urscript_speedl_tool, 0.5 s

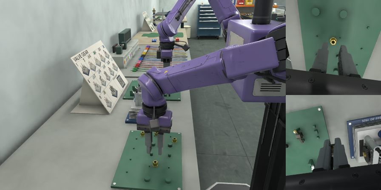R 102 353 1078, -1 100 0, -14 0 -99, 9. L 24 432 599, 0 100 -1, -97 0 24, 24. Base. Camera 496, -1 39 92, 100 3 0

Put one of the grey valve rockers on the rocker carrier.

speedl(in_tool([-0.047, 0.207, -0.029, 0.00, 0.00, 0.00]), a=5) # right
rq_move(237) # right
speedl(in_tool([0.000, 0.000, 0.000, 0.00, 0.00, 0.00]), a=5) # left
rq_move(190) # left
set_base([0.000, 0.000, 0.000])
